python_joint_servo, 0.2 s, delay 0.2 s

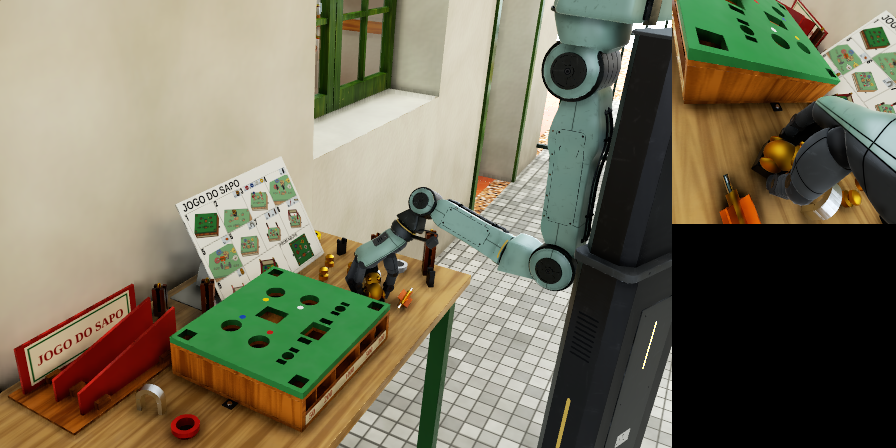R joints -13 -10 112 29 -79 -52, 412 192 26, 0 0 -100, 41 91 0, 38, tips 20 27 149, 31 84 150, 8 84 150, -13 50 68. Torso joints 711. Base. Camera -649 1098 857, 73 -54 -42, -58 -81 4
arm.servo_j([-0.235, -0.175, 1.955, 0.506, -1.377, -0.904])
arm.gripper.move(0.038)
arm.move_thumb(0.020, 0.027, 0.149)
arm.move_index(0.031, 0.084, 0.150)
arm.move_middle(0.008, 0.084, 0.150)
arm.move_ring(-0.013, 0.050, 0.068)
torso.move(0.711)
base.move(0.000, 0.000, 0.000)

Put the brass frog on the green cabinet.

arm.servo_j([-0.248, -0.177, 2.028, 0.481, -1.417, -0.828])
arm.gripper.move(0.023)
arm.move_thumb(0.023, 0.058, 0.140)
arm.move_index(0.029, 0.068, 0.146)
arm.move_middle(0.007, 0.069, 0.145)
arm.move_ring(-0.013, 0.052, 0.068)
